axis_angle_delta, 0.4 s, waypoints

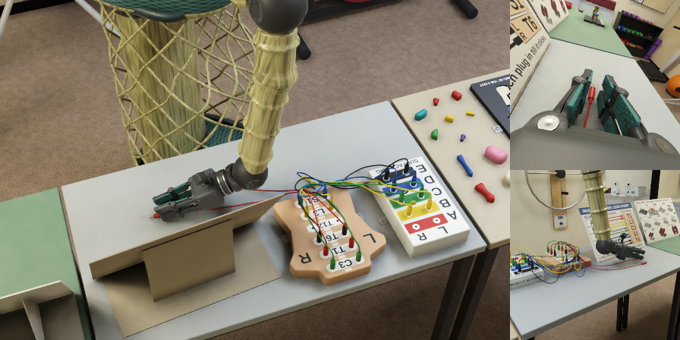R 324 -619 34, -71 -62 -35, -66 76 -1, 20. Camera 1133 -1498 1464, -35 57 -74, 86 50 -2

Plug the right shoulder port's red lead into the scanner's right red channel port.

position: -0.3 -0.2 -0.5; rotation: 0.70 -0.57 0.43 0.1; gripper: 1.9
